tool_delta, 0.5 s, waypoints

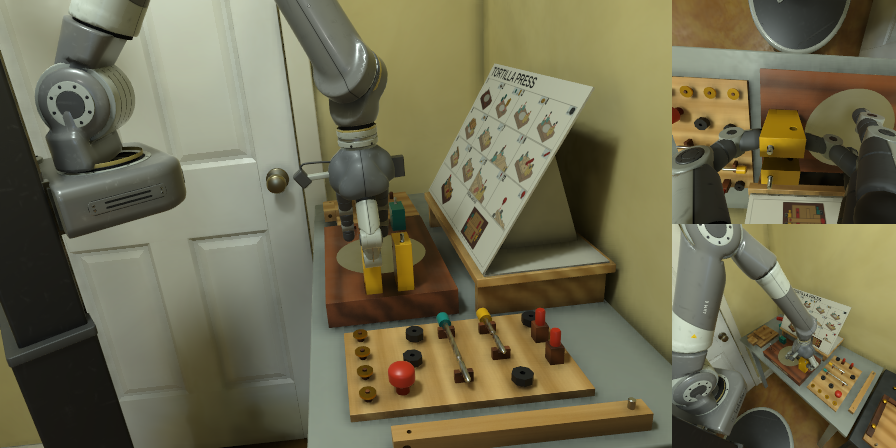R 16 351 762, 1 100 0, -3 0 100, 43, tips 0 -36 159, 30 98 176, 0 30 159, -30 98 175. Base. Camera 461, -4 36 93, 99 11 0

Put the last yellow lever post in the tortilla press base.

R500500504500500500485t500518493i500500500m500474489r500500500 B500500500
